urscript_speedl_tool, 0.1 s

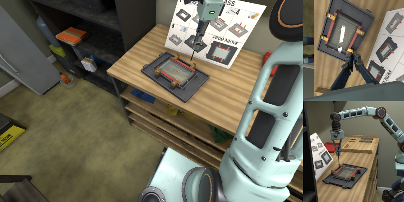R 210 352 532, 0 100 -1, 3 1 100, 4. Base. Head 30 58. Camera 1393, 0 85 53, 100 0 0

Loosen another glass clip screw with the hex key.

speedl(in_tool([0.021, 0.007, -0.007, -0.07, 0.04, 1.97]), a=5)
rq_move(255)
set_base([0.000, 0.000, 0.00])
set_head([0.00, 0.00])
